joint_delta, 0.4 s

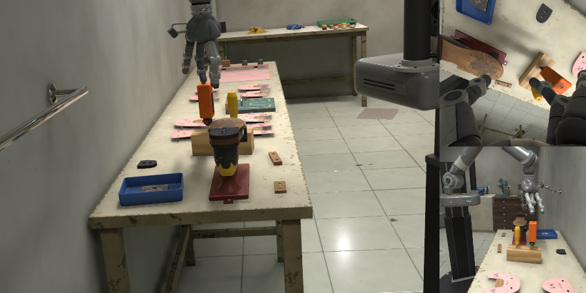R joints -55 37 -18 86 -7 70 16, 510 413 265, -1 -1 -100, 100 -2 -1, 80, tips 0 -58 176, 30 124 157, 0 45 178, -30 124 157. Torso joints 840. Base. Camera -993 926 518, 91 -32 -28, -35 -93 -8

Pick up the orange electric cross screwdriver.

R558579451344509603604481t500512500i500497503m500486498r500498502 B500500500
